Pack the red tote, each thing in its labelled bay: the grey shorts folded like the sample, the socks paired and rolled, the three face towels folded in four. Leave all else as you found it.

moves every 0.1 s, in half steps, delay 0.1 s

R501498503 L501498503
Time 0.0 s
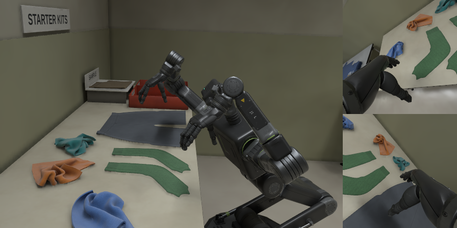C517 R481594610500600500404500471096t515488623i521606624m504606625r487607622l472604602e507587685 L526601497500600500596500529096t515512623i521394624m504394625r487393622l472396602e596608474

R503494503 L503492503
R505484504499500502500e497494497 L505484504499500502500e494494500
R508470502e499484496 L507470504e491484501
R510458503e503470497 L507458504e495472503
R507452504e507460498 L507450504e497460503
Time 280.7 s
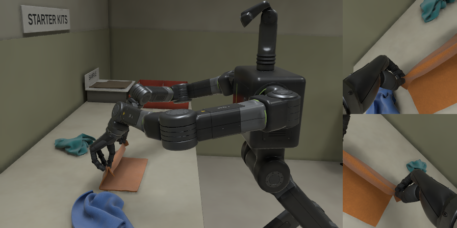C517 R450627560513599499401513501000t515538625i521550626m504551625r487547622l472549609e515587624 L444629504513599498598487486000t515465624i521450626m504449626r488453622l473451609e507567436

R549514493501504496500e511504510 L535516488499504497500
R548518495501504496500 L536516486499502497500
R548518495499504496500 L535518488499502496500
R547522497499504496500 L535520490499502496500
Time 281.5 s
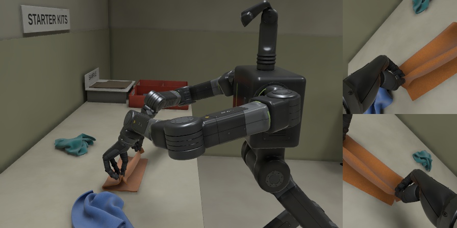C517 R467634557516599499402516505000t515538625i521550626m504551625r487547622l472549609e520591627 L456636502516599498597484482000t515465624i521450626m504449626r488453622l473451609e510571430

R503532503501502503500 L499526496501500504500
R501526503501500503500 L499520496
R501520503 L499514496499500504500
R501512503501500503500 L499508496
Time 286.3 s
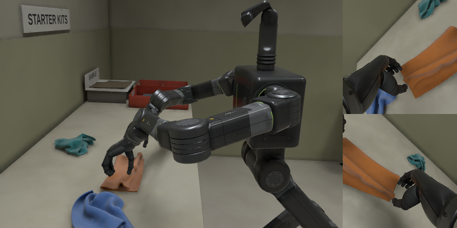C517 R467629561506600499400506506045t515517624i521577625m504577625r488577622l473579609e523590631 L458629499505600500599495486045t515483624i521423626m504423625r487423622l473421609e513570424

R505454529 L504454470
R503474516 L502474482
hold
hold
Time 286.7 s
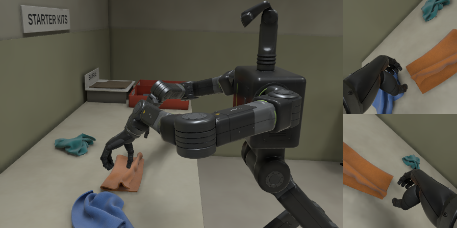C517 R467622565506600499400506506045t515517624i521577625m504577625r488577622l473579609e524586634 L458622494505600499599495486045t515483624i521423626m504423625r487423622l473421609e515564419

hold
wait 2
R497498497t500501500r500497500l500497500 L499498502t500499500i500501500r500504500l500503500
R491498495t500509499i500495499m500498499 L494500504t500490499i500505499m500503499
R482500492t500502500i500498500m500498500r500498500l500499500 L487502508t500498500i500502500m500502500r500502500l500501500
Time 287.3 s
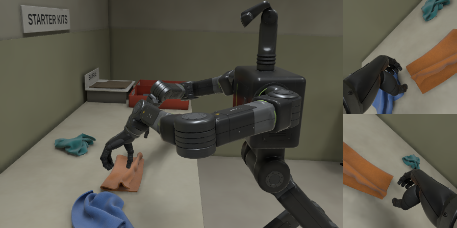C517 R467622565506600499400506506045t515517624i521577625m504577625r488577622l473578609e524586634 L458622494505600499599495486045t515483624i521423626m504423625r487423622l473422609e515564420

R476500490500498500500t500506500i500497500m500498500r500499500l500499500 L482504511t500494499i500504500m500502500r500501500l500501500
R468502488500496500500t501517497i500491499m500495500 L475506513t501484496i500509498m500505499
R465502484t500501500i500499500m500499500e481496481 L472508516t500499500i500501500m500501500
R462506481499494502500t500494501 L469512517500502500500t500507501m500501500
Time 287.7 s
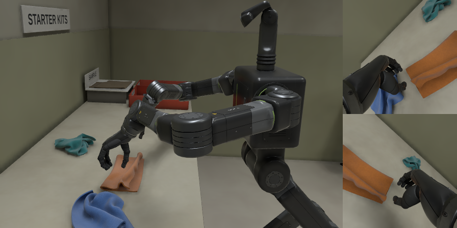C517 R462623564506600499400506505031t515526624i521571625m504574625r488574622l473576609e521586632 L454623496505600499599495486030t515473623i521430625m504426625r487426622l473424609e513565422

R459510483499494502500 L470516520i500495501m500499501
R460516481500494500500 L471520518t500505501
R461516483500494500500 L471520518
R464520482500494500500 L474524515
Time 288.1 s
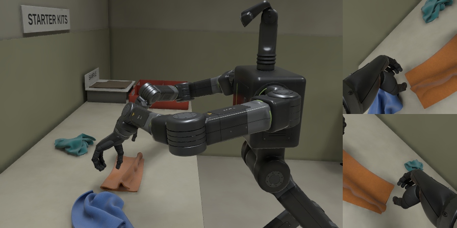C517 R454625560506600499400506501037t515521624i521573625m504574625r488574622l473576609e518587627 L448627499506600499599494485038t515479624i521427625m504427625r487426622l473424609e510567428

R465524484499494502500 L477528513500500500500
R469530486500494500500 L481532513500502500500
R475534488502492501500 L484534510
R480540489 L491538508
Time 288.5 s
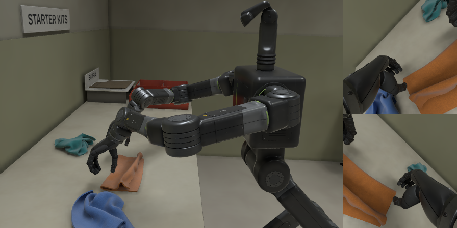C517 R447630557507600500400507497038t515521624i521573625m504574625r488574622l473576609e515588622 L443632502506600499599494484038t515479624i521427625m504427625r487426622l473424609e508570433

R487544489499496502500 L494538504e495516515
R494544494 L497538503
R497542497 L497536501
R501536498 L500532500
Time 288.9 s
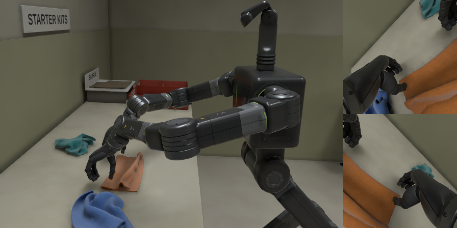C517 R444638555507600500400507494038t515521624i521573625m504574625r488574622l473576609e514592620 L441640504506600499598494484038t515479624i521427625m504427625r487426622l473424609e507573436

R501530498e501506496 L503526499
R503522499 L503520499
R502516501 L503512499
R502508501 L502506501
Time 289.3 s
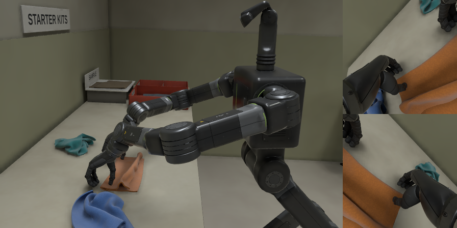C517 R444644555506600500400506494038t515521624i521573625m504574625r488574622l473576609e515594619 L441645504506600499598494484038t515479624i521427625m504427625r487426622l473424609e508577437

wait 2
Rt499499500
hold
R503500499t500505500i500496500m500496500r500495500l500495500 L503502499t500495500i500504500m500505500r500505500l499505500
R504502499t500505500 L504504499500500500500
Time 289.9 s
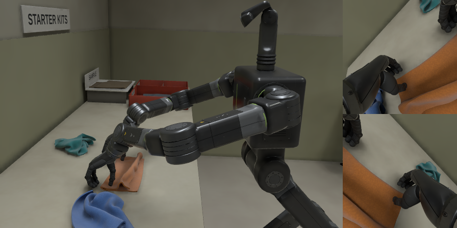C517 R444646555506600500400506494038t515521624i521573625m504574625r488574622l473576609e515594619 L441646504506600499599494484038t515480624i521427625m504427625r487426622l473424609e508577437

R506502500501500498500t500505500i500496500m500496500r500495500l500495500 L505506497t500495500i500504500m500505500r500505500l500505500
R506502502t500505500i500496500m500496500r500495500l500495500 L507506498499500497500t500495500i500504500m500505500r500505500l500505500
R506502500501500496500t500505500i500496500m500496500r500495500l500495500 L508506496t501495500i500504500m500505500r500505500l500505500
R506502500t500504500i500496500m500496500r500495500l500495500 L508504496499500496500t501495500i500504500m500506500r500506500l500505500
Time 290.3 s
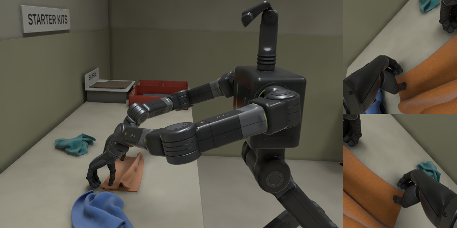C517 R445646555507600500400507494028t515525624i521568625m504569625r488568622l472569609e515594619 L441646504507600499598493484029t514476625i521432625m504433626r487433622l472430609e508577437

R508502501501500496500t500505500i500496500m500496500r500495500l500495500 L509504497t501495500i500505500m500506500r500506500l500505500
R508502501501500496500t500505500i500496500m500496500r500495500l500495500 L509504497499500496500t500495500i500505500m500506500r500506500l500505500
R508502501500500494500t500505500i500495500m500496500r500495500l500495500 L509504497499500496500t500495500i500505500m500506500r500506500l500505500
R508502501500500494500t500505500i500495500m500496500r500495500l500495500 L508504496498500493500t500495500i500505500m500506500r500506500l500505500
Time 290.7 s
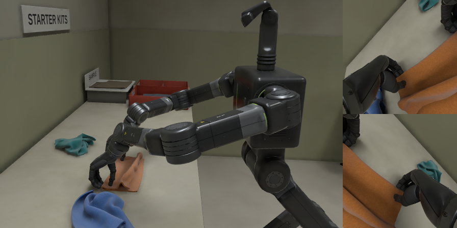C517 R446646555510600501401510494018t515530625i521563625m504563625r488561622l472563609e515594619 L443646503509600499598491484017t515471625i521438625m504440626r487440622l472437609e508577437

R508502501500500494500t500505500i500495500m500495500r500495500l500494500 L507504498498500493500t500495500i500505500m500506500r500506500l500505500
R508502501501500492500t500506500i500494500m500495500r500495500l500494500 L507504498499500491500t500495500i500505500m500506499r500506500l500505500
R506502500501500490500t500507500i500493500m500495500r500495500l500494500 L509504499499500491500t500494500i500505500m500506499r500506500l500505500
R504502499501500490500t499507500i500493500m500495500r500495500l500494500 L508504496499500491500t500493500i500506500m500507499r500505500l500505500
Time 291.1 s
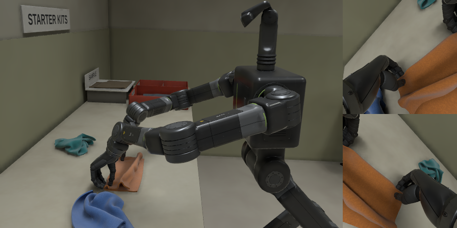C517 R447646555514599501401514494009t516535625i521558626m504559625r488555622l472556609e515594618 L444646503514599498598486484007t515467625i521444626m504446626r487448622l472443609e507576438

R504502499t499508499i500492499m500494500r500495500l501495500 L507506498498500493500t500496499i500507499l500506500
Rt499504498i500491497m500494499r500495500 Lt500497499i500508499m500502499
R504504501501500498500t499504498i500494498m500493499 Lt501487497m500504498
Rm500493499 Lt502473491i499511495m500507496
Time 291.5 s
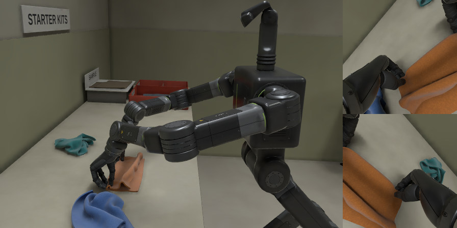C517 R447646555519598501402519494003t516536626i521554627m504554626r488549622l473549610e514593617 L444646503518598497597482484004t515467626i521448626m504449627r487453622l472450609e507576439

Rt500511497i499494498m500497498 Lt504462483i498516492m501511494
R504502499t501524491i499487495m501495496 Lt505460481i498519491m501512494
Rt503535485i498481492m501492495 Lt504461481
Rt504539481i498479490m501490494 Li496519491
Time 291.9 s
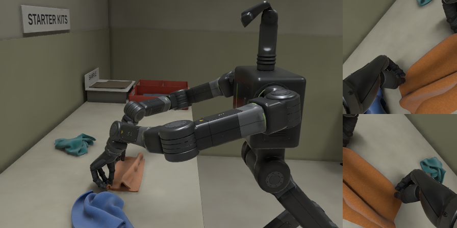C517 R448646556519598501402519494002t516536625i521553626m504552626r488547622l473549609e514593617 L444646503518598497597481484000t516463625i523449626m503451626r487453622l472451609e507576439

Lt504462481i497521490
Lm503511494
R502500501 L505502497
R502492501499500502500i498478490 L505494497
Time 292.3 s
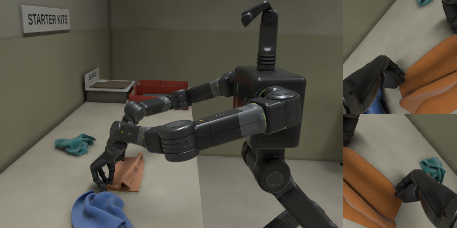C517 R448646555519598501402519494000t515538625i521553626m504552626r488547622l473549609e514593617 L445646503518598497597481484000t515462625i521448626m503451626r487453622l472451609e507576439

R504480501 L507484498501500503500
R506466500501500504500 L509470499
R510452501500500506500 L511454497500500506500e501472484
R515444501499500508500 L515442499502500507500
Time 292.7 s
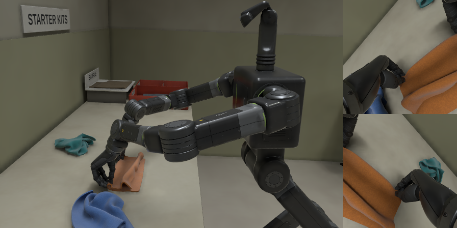C517 R448643556519598501402519494000t515539625i522553626m504552626r488547622l473549609e514592618 L445644503517598497597482484000t516462625i522448626m506451626r487453622l472451609e507575437

R516438501499500508500 L520436498501500509500
R520436498499500508500 L524438497501500509500
R523436499499500508500 L526438498501500509500
R528440499501500511500 L528440497501500509500
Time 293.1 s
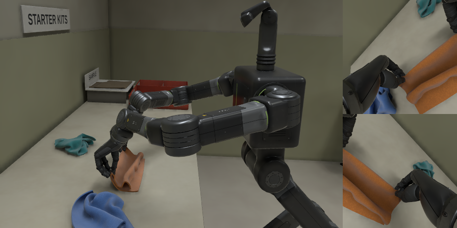C517 R450633556513599500401513494000t515539625i522553626m504552626r488547622l473549609e515589622 L448633503512599498598488484000t516462625i522448626m506451626r487453622l472451609e508569433

R528440499501500511500e505476518 L530440497501500509500
R530440499499500508500 L534440498501498509500
R530440499499500508500 L534440498502498507500
R532442500500498506500 L534442498502498507500e508470482
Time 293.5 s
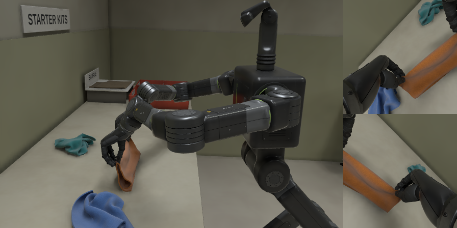C517 R455621556506600500400506494000t515540625i522553626m504553626r488547622l473549609e516585625 L453622503506600499599494484000t516462625i522448626m506451626r487453622l472451609e510564428

R532444498500498506500 L532444498500496506500
R530450499499498504500 L530452497501496504500
R525458500499498504500 L528460499501496504500
R519468500 L521468499
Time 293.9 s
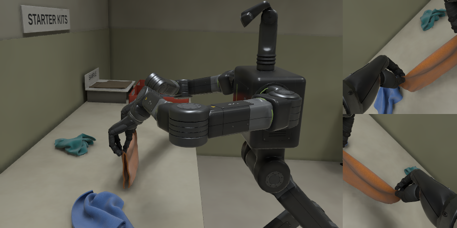C517 R460613556502600500400502493000t515540625i522553626m504553626r488547622l473549609e516582628 L458613502502600499599498486000t516462625i522448626m506451626r487453622l472451609e512559425

R513480498501498503500 L515478499
R507488498
hold
L502498501
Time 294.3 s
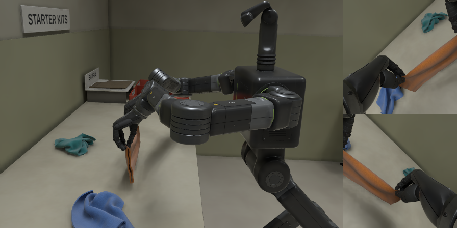C517 R463607556500600500400500492000t515540625i522553626m504553626r488547622l473549609e516580629 L462607502500600500599500487000t516462625i522448626m506451626r487453622l472451609e512557424

hold
hold
hold
hold
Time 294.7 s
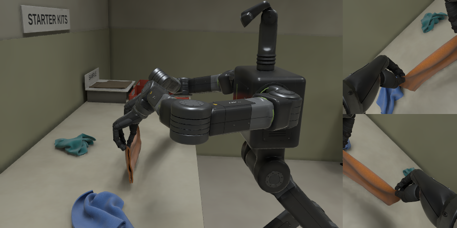C517 R463607556500600500400500492000t515540625i522553626m504553626r488547622l473549609e516580629 L462607503500600500599500487000t516462625i522448626m506451626r487453622l472451609e512557424

hold
hold
hold
hold
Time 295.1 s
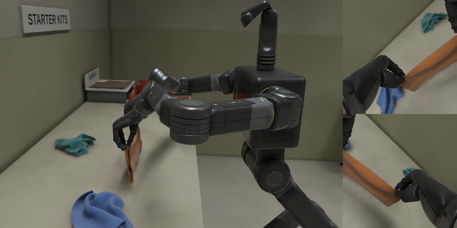C517 R463607556500600500400500492000t515540625i522553626m504553626r488547622l473549609e516580629 L462607503500600500599500487000t516462625i522448626m506451626r487453622l472451609e512557424

hold
hold
hold
hold
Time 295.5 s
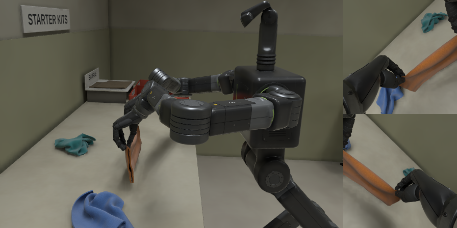C517 R463607556500600500400500492000t515540625i522553626m504553626r488547622l473549609e516580629 L462607503500600500599500487000t516462625i522448626m506451626r487453622l472451609e512557424

hold
hold
hold
hold
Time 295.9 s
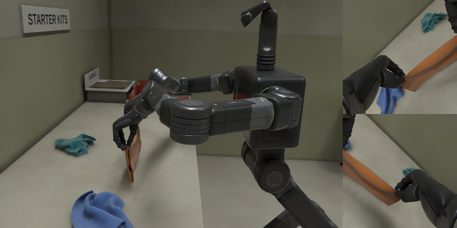C517 R463607556500600500400500492000t515540625i522553626m504553626r488547622l473549609e516580629 L462607503500600500599500487000t516462625i522448626m506451626r487453622l472451609e512557424

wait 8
R501504498 L500504500
R498512499501500498500 L498512499501500498500
R496522499499500496500 L494524498
R492530499500500494500 L492532499499500496500
R485540499500500494500 L485540499498500493500
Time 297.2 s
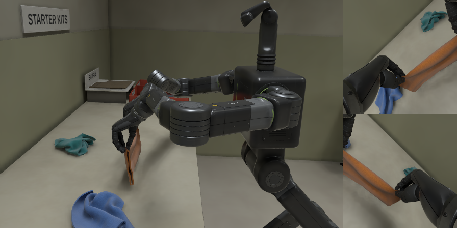C517 R462610556502600500400502492000t515540625i522553626m504553626r488547622l473549609e516581628 L461611502501600500599499487000t516462625i522448626m506451626r487453622l472451609e512559424

R479544500501500492500 L479544500499500491500
R472548501501500492500 L471546499499500491500e489516520
R464546501501500490500e490508484 L466544502499500491500
R458542501501502492500 L458542501499500491500
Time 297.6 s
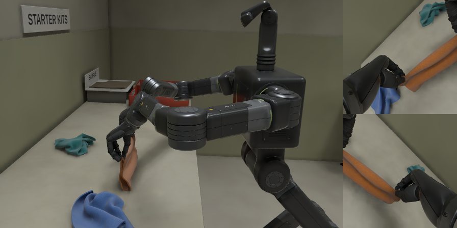C517 R458619556508600500401508492000t515540625i522553626m504553626r488547622l473549609e516584627 L456619503507600499599493487000t516462625i522448626m506451626r487453622l472451609e511563427

R456538500501502492500 L456540500499500491500
R456538500501500492500 L454540500501500492500
R456538500501500492500 L455538502501500492500
R456538500501500492500 L456538500499500491500
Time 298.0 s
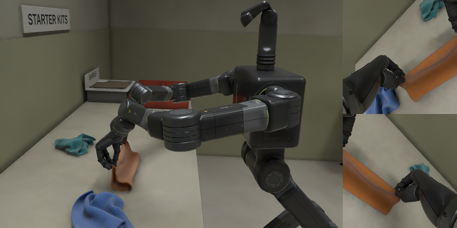C517 R449627556514599501401514492000t515540625i522553626m504553626r488547622l473549609e513586622 L448627503514599498598486487000t516462625i522448626m506451626r487453622l472451609e508566432

R456540500501500492500 L456538500499500491500
R455540502501500492500m501489495 L456540500498500493500
R455538502501500492500 L458540501498498493500
R458536501502500492500 L457536503498498493500
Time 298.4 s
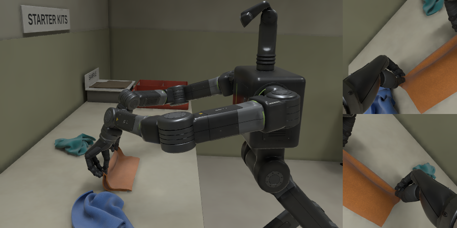C517 R441635556521598501402521492000t515540625i522553626m504552626r488547622l473549609e510588616 L439635503520598497597480487000t516462625i522448626m506451626r487453622l472451609e505570440

R458534499502500494500 L458536501500500494500
R465530499501500496500 L464530501499500496500
R470526501499500497500 L471526499499500496500
R479518500501500498500 L479516500
